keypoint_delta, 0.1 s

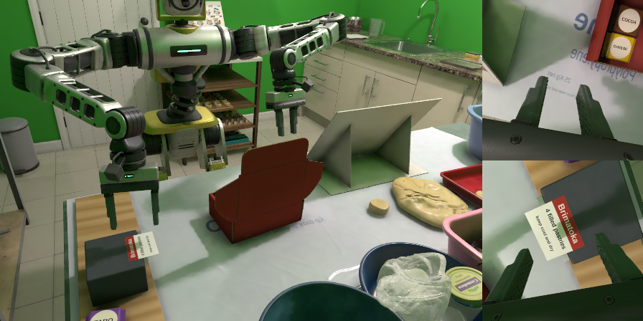R -209 468 573, 5 97 -24, -97 -1 -22, 75. L 154 414 948, 13 97 -22, -87 1 -48, 35. Base. Camera 606, 2 48 88, 100 -3 0

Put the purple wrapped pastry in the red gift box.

R456503459505498490494498496 L500500500 B500500500
